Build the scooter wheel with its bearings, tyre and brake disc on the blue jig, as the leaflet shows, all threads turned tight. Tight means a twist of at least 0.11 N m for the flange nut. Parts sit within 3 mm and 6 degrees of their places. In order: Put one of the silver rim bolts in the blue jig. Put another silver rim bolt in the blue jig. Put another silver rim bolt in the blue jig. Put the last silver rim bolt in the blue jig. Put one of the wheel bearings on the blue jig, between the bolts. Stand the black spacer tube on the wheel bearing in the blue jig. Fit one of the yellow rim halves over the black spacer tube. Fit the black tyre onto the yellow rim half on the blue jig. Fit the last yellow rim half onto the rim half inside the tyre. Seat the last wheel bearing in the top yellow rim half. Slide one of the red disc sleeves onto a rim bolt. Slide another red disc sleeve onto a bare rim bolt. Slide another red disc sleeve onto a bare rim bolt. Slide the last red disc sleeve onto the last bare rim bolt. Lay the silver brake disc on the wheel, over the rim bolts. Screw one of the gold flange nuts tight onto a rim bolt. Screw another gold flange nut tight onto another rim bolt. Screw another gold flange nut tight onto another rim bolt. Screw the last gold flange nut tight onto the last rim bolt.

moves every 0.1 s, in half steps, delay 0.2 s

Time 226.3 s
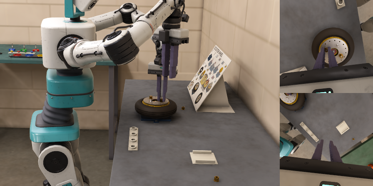C518 R525592578500600500566500425024e484555523 L524643662500600500409500542012e484551720

L500502500499614502500
L500502500499614502500
L500502500498612499500
L498502499498612499500
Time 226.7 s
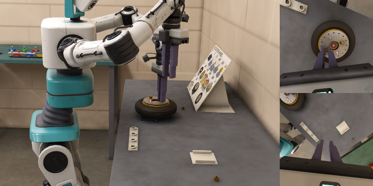C518 R524592578500600500566500425024e484555523 L524643662500600501474499597012e485555722

L500502500500614500500
L500502500499614502500
L500502500499612502500e502508501
L498502499500612500500
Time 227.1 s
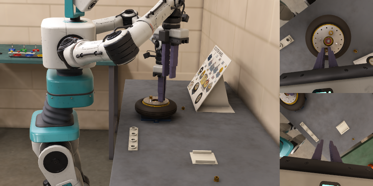C518 R525592578500600500566500425024e484555523 L524643662501600500557500582012e485559724

L498502499500614500500
L498502499502614501500
L498502499501614503500
L500502500499614502500
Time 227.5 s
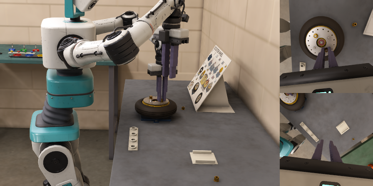C518 R525592578500600500566500425024e484555523 L524643662501600500600499509012e485560724

L500502500499612502500
L498502499500612500500
L498502499500614500500
L498502499500614500500e501502498
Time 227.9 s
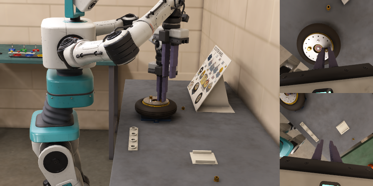C518 R524592578500600500566500425024e484555523 L524643662500600500571500430012e485564725

L500502500502612501500
L500502500502614501500
L500502500500606500510
L499502502500564500500
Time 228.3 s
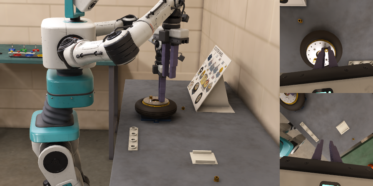C518 R524592578500600500566500425024e484556523 L524643661500600500492500400012e486565725

L500502500500522500500
hold
L500500500
hold
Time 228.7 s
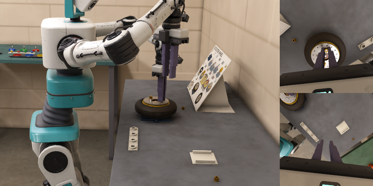C518 R525592578500600500566500425024e484556523 L524643661500600500453500412022e486566725

hold
hold
L500500500500450500500
L500500500500402500500
L500500500500388500500
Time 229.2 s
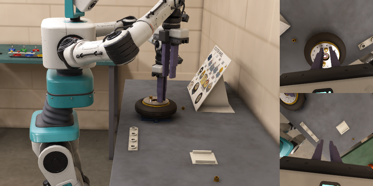C518 R525592578500600500566500425024e484555523 L524643662500600500458500409022e486565725

L500500500500388500500e499488497
L500500500500388500500
L500500500500386500500
L500500500500386500500
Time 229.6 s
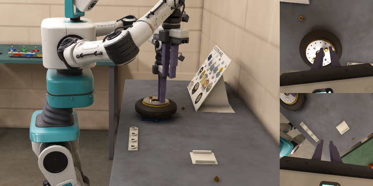C518 R525592578500600500566500425024e484556523 L524643662500600500541500409022e486563725

L500500500500388500500
L500500500498388499500e498484499
L500500500498386499500
L500500500500386500500
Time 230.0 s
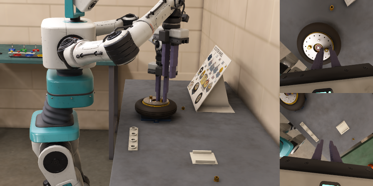C518 R525592578500600500566500425024e484555523 L524643662500600500596500473022e485561724

L500500500500388500500
L500500500500388500500
L500500500500386500500
L500500500500386500500
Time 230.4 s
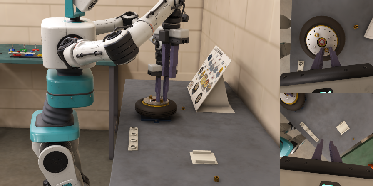C518 R525592578500600500566500425024e484555523 L524643662500600500583500556022e485559724

L500500500500388500500e497480493
L500500500500388500500
L500498500500386500500
L500500500500386500500
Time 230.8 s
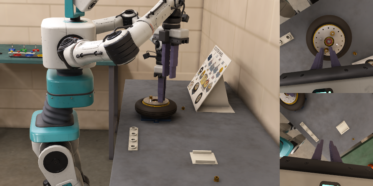C518 R525592578500600500566500425024e484556523 L524643662500600500510500599022e485555722

L500500500500388500500
L500500500500388500500
L500500500500386500500
L500500500502386501500
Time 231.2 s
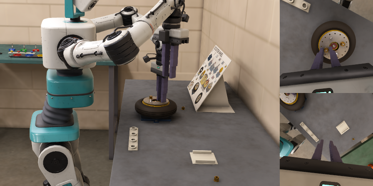C518 R525592578500600500566500425024e484556523 L524643662500600500430500572022e484552721

L500500500502396501478e496476483
L500500500500436500500
L500500500500478500500
hold
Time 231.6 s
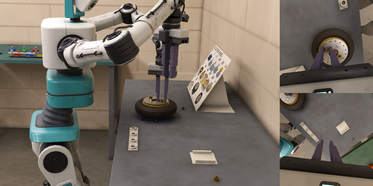C518 R525592578500600500566500425024e484555523 L524643662500600500400500500022e484548718

L500500500
hold
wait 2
L500500500500548500500
L500500500500594500500
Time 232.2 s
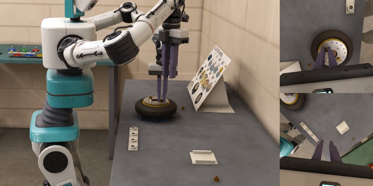C518 R525592578500600500566500425024e484556523 L524643662500600500400500496012e484548718

L500500500498608499500
L500500500498610499500
L500500500500610500500
L500500500500610500500
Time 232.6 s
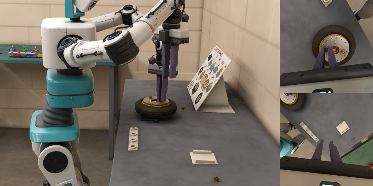C518 R525592578500600500566500425024e484556523 L524643662500600500426500568012e484552721

L500500500500610500500
L500500500500610500500
L500500500499610502500
L500500500499610502500e501512506
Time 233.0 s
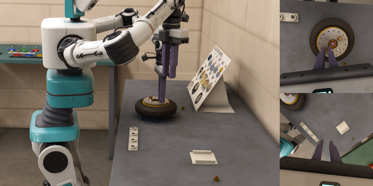C518 R525592578500600500566500425024e484556523 L524643662500600501502499600012e485556722

L498500499500610500500
L498500499500610500500
L498500499499610502500
L500500500499610502500
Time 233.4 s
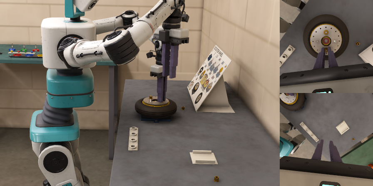C518 R525592578500600500566500425024e484555523 L524643662501600501576499565012e485559723

L498500499499610502500
L498500499499610502500e502508501
L498500499500610500500
L498500499500610500500
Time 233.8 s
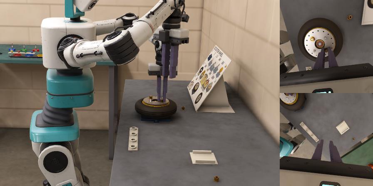C518 R525592578500600500566500425024e484555523 L524643662500600500599500486012e485562725

L498500499502610501500
L498500499502610501500
L498500499500610500500
L498500499499612502500
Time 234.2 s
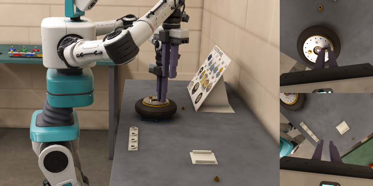C518 R525592578500600500566500425024e484555523 L524643662501600500555500416012e486564725

L498500499502612501500e500504500
L498500499500604500500
L498500499500566500500
hold
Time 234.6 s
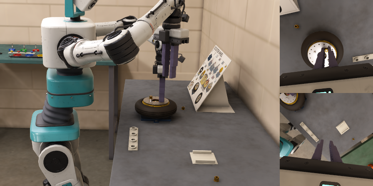C518 R525592578500600500566500425024e484555522 L524643662500600500476500403013e486566725

hold
hold
L500500500500502500511
hold
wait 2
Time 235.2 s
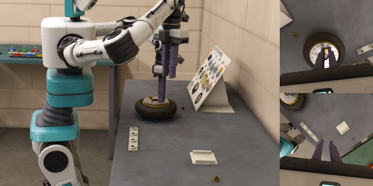C518 R525592578500600500566500425024e484555522 L524643662500600500467500406013e486566725

hold
hold
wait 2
L505466503500492500500
L511438509500478500512
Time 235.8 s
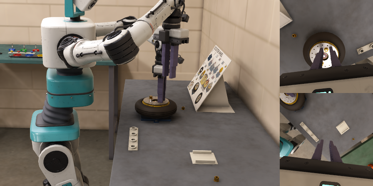C518 R525592578500600500566500425024e484555522 L524643662500600500466500406024e486566725

L523450524500446500500
L534478536500418500500
L540496542500406500500e496490507
L542504543500402500500e499494502
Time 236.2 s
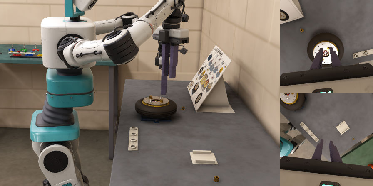C518 R524592578500600500566500425024e484555522 L529634666500600500505500400036e484561727

L542506543500402500500e499498502
L541506540500404500500
L541506540500404500500
L540506542500404500500
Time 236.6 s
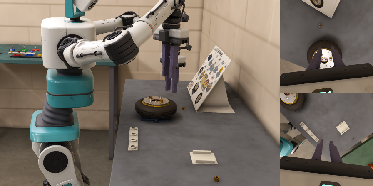C518 R524592578500600500566500425024e484555523 L538635676500600500572500431036e484560727

L542506543501404498500
L542508543501404498500
L541518540501404498500
L538532538501408498500
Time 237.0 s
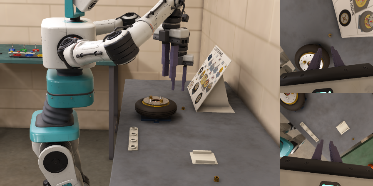C518 R525592578500600500566500425024e484555523 L547636685500600500600500498036e485562726

L528560527501434498500
L516582515500462500500
L507580507501484498500
L502566504501496498500
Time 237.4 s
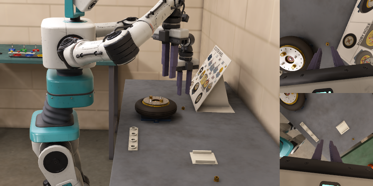C518 R525592578500600500566500425024e484555523 L554649691499600500588501548036e487570723

L501538498
hold
L500500500
hold
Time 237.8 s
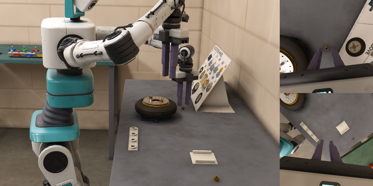C518 R525592578500600500566500425024e484555523 L554658692500600500587500550036e487575721

hold
hold
L500518500
L501534503500502500464
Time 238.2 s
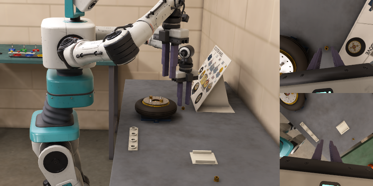C518 R525592578500600500566500425024e484555523 L554658692500600500587500550036e487574722

L501526503
hold
L500500500
hold
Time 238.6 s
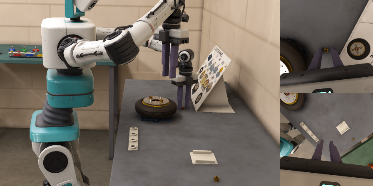C518 R525592578500600500566500425024e484555523 L554663692500600500587500549013e487577721

hold
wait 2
L500466500
L500430500
L500408500e493444512
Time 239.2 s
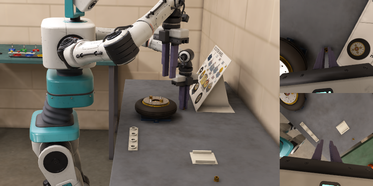C518 R525592578500600500566500425024e484555523 L554662692500600500587500549012e487576722

L495404497500494500500e495442508
L483406489499474502500e490442512
L471418479499450502500e489448514
L458446469500428500500e488454516
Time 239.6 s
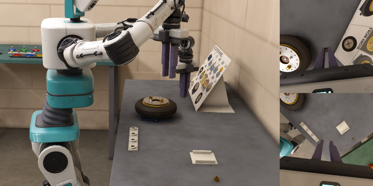C518 R525592578500600500566500425024e484555523 L553642692501600500585499553012e485563725

L450474464500414500500e487464518
L446492461499408502500
L445498460499404502500
L446500459499404502500
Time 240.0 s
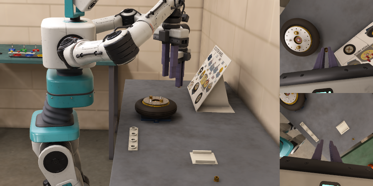C518 R525592578500600500566500425024e484555523 L544631685501600500542499591012e482554729

L446500459499406502500
L445500460499406502500
L446500461500404500500e492466490
L446500461500404500500e491462485
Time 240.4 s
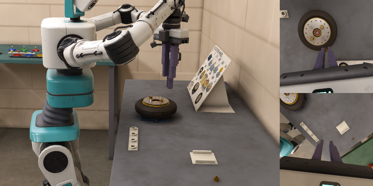C518 R525592578500600500566500425024e484555523 L531631675500600500471500596012e480549729

L445500460499406502500e493466481
L446504459499406502500e493468477
L450510464499410502500
L464526475499436502500
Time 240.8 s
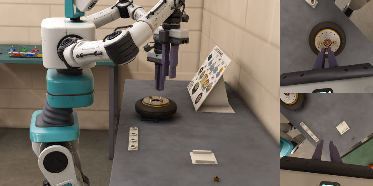C518 R525592578500600500566500425024e484555523 L519631667500600500415500552012e478540725

L481540486500466500500
L492530495500486500500
hold
L500500500
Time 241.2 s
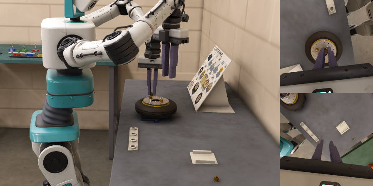C518 R525592578500600500566500425024e484556523 L512638662500600500401500514012e479540721

hold
hold
L500508500
L500516500
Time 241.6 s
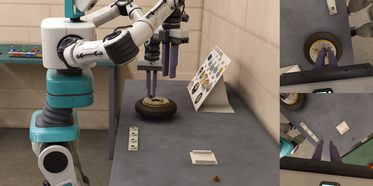C518 R525592578500600500566500425024e484556523 L512638662500600500401500513012e479540722

L502520501
L502518501
L500510500
L500504500
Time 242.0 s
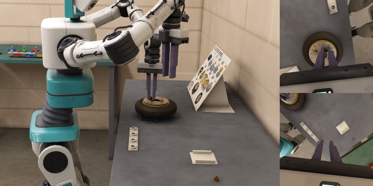C518 R525592578500600500566500425024e484556523 L512642662500600500401500513012e480542721

hold
hold
L500504500500548500500
L500504500500596500500
L500504500500612500500
